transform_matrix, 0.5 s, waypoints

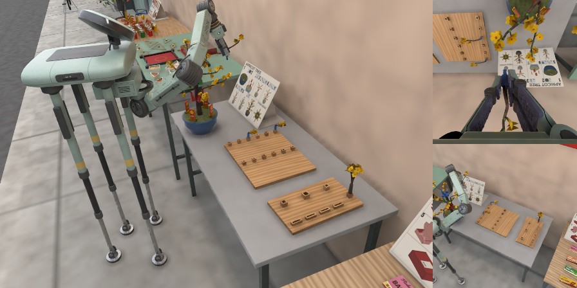R 674 142 481, 34 6 -94, -25 97 -3, 12. Base. Camera 560 -1594 1070, 1 83 -56, 99 -7 -8
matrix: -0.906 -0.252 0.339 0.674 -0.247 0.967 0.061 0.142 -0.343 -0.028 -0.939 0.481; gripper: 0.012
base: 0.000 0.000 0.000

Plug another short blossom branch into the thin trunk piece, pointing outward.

matrix: -0.907 -0.252 0.338 0.675 -0.246 0.967 0.062 0.141 -0.343 -0.027 -0.939 0.480; gripper: 0.000
base: -0.077 0.075 0.000
